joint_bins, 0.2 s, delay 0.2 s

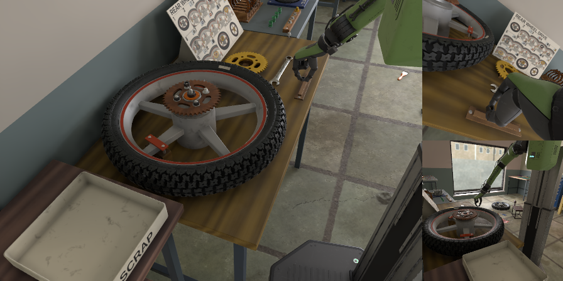R joints -49 57 87 -10 76, 216 -510 70, -2 4 -100, 93 -37 -3, 5, tips 14 32 123, 16 59 124, 7 45 63, -10 44 55. Torso joints 896. Base. Camera 272 550 777, 19 -69 -70, -97 -22 -6

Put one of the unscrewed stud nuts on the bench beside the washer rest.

129 126 126 130 127 0 128 128 128 128 128 128 128 128 128 128 128 128 128 128 128 128
